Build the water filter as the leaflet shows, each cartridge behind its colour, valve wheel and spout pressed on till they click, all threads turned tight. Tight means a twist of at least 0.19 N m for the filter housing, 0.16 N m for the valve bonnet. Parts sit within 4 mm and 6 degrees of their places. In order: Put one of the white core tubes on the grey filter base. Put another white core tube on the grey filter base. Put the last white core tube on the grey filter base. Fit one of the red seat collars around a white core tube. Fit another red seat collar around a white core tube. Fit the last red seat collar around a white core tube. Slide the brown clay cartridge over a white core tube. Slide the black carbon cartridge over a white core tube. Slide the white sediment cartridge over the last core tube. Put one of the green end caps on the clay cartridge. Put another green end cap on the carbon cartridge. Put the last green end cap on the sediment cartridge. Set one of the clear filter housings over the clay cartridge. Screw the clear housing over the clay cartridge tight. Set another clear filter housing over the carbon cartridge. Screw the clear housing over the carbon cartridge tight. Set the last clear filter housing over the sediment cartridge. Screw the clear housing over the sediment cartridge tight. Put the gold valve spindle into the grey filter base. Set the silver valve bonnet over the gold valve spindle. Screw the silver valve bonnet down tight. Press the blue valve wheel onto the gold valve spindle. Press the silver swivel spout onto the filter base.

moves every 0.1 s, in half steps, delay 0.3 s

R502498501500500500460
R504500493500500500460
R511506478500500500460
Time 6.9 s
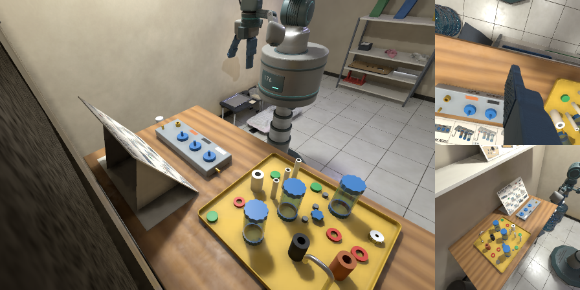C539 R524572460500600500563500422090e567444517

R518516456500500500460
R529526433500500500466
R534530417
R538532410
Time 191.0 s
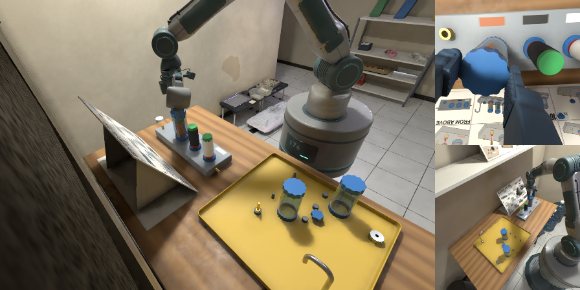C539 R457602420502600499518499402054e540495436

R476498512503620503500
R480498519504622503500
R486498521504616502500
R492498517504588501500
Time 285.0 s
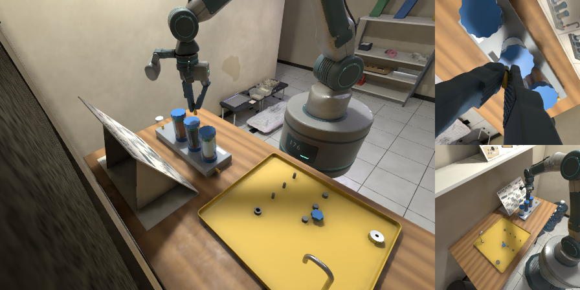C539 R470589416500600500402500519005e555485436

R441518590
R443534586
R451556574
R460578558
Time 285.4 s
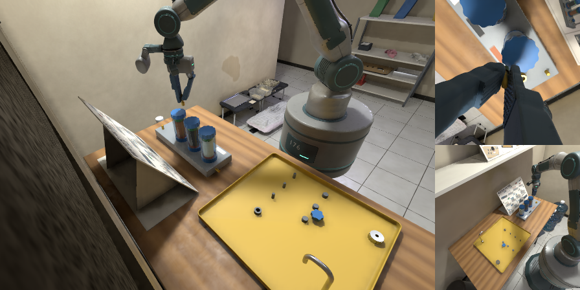C539 R456592435500600500402500519005e545490443

R475588539
R486588523
R496572509
R500552502
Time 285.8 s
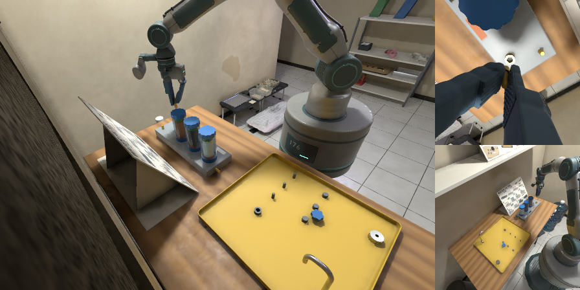C539 R447607448500600500402500519005e533500448

R502528500
hold
hold
hold
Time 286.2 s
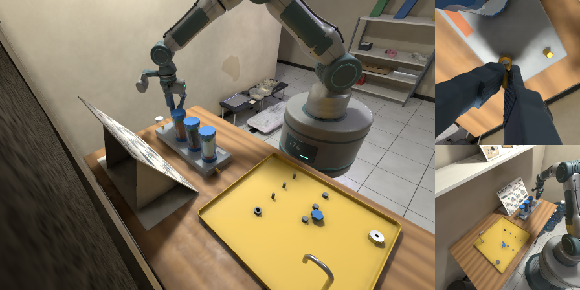C539 R446619450500600500402500519005e529505448

hold
hold
R506496497
hold
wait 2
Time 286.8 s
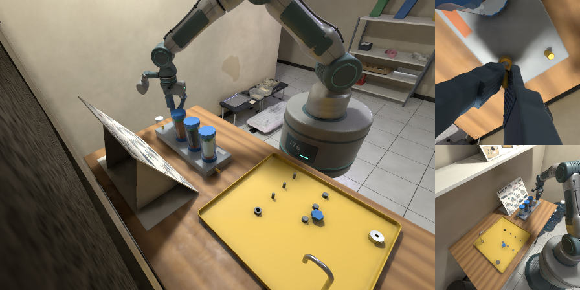C539 R446619450500600500402500519005e529505448

hold
R502502500
R502506500
R502508500502500500500
R502506500
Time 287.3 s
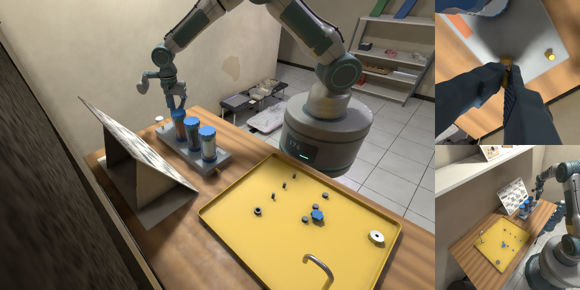C539 R447619449500600500402500519005e529505448

R502506500
R502508500
R504508499
R504508499
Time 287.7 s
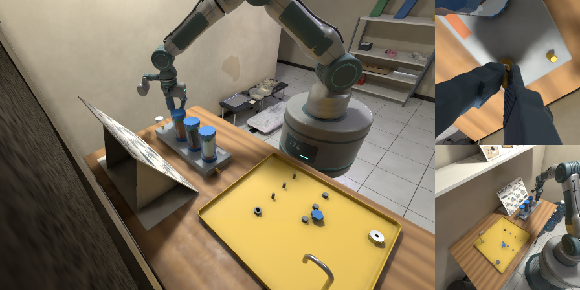C539 R446621449500600501402500519005e528506448

R502508500
R502508500
R502508500
R504506499
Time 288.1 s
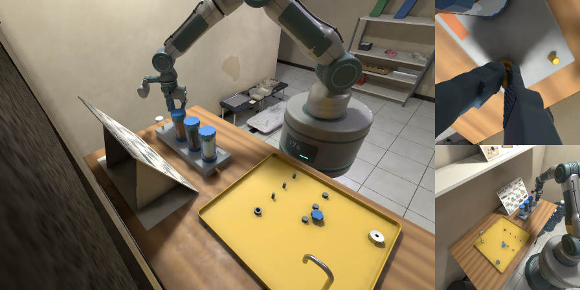C539 R447624449500600501402500519005e527507448

R504506499
R502506500
hold
hold
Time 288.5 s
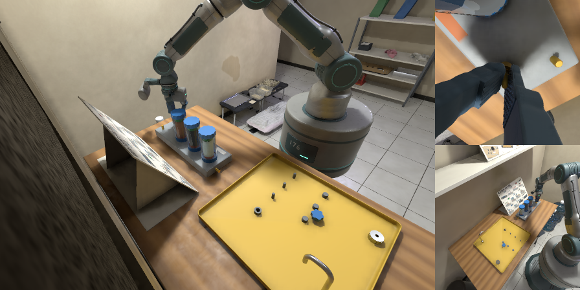C539 R447626449500600501402500519005e526508448

R502498500
hold
hold
hold
R502496500
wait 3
R504496499500500500513
hold
hold
R502498500
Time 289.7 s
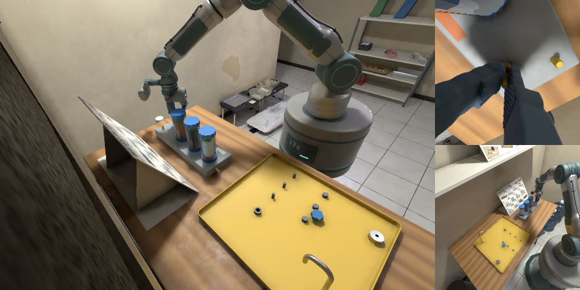C539 R446626449500600501402500519005e526508448

hold
hold
hold
R500496502500500500522
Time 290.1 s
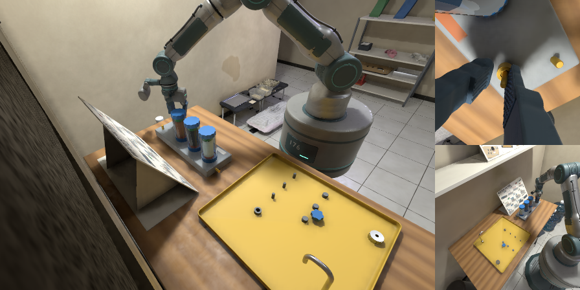C539 R446626449500600501402500519019e526508448

R498494502
R498484500
R500468500
R502450500
R506436499
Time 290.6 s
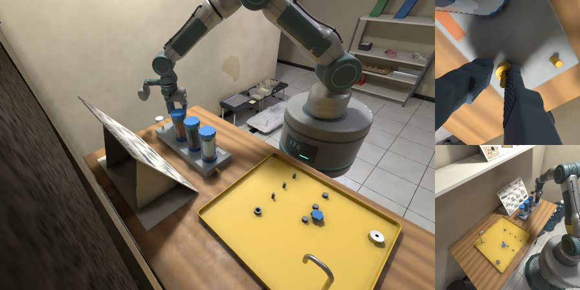C539 R446626450500600501402500519027e526508448

R513418492500498500500
R523404481500496500500
R542408464500492502500
R562422447500488500500
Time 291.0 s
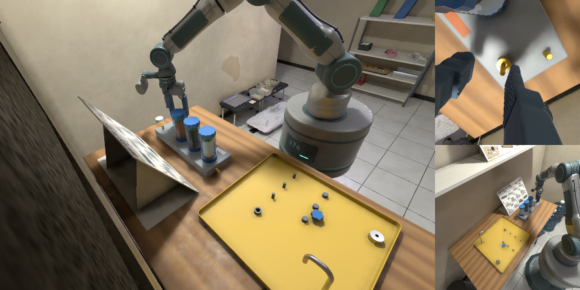C539 R446615449500600501402500519041e531502448

R575444434500484500500
R581464427498484500500
R587482423498482500500
R588492423498482500500
